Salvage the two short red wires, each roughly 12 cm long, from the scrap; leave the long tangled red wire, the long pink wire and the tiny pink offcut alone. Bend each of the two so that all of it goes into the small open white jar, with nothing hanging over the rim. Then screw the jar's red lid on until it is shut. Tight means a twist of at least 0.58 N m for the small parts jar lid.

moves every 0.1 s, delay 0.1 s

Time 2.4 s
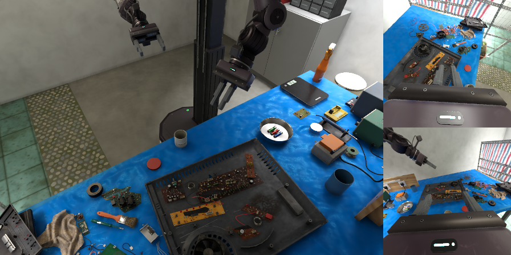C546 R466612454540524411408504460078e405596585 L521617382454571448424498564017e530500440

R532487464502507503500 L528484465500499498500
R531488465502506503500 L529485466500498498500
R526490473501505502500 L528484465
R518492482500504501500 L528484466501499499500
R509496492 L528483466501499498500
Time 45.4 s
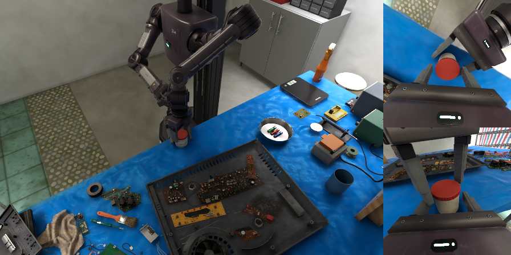C546 R490701419527529408404500472077e424677544 L489694422500600500553500585072e545582453

R496493515 L500484501e508502501
R494487524 L500475502e512503502
R492483530 L500468502e510498507
R492476532 L500465501e509499507
R492471531 L500467501e507499506
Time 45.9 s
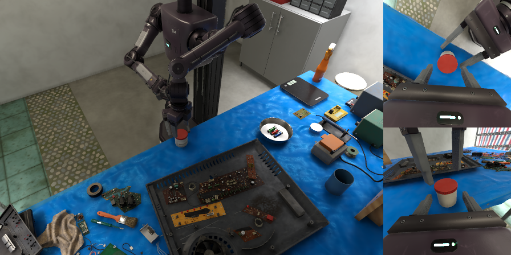C546 R487696428527529408404500472077e416677550 L489684422500600500553500585072e550581455

R494473524 L501474501
R496479517 L501481501
R498489509 L500490501
L500496501
R501499501
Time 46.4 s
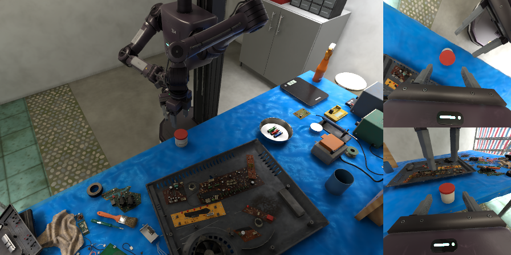C546 R484685439527529408404500472077e408676557 L489671422500600500553500585072e552580459

hold
hold
hold
hold
hold
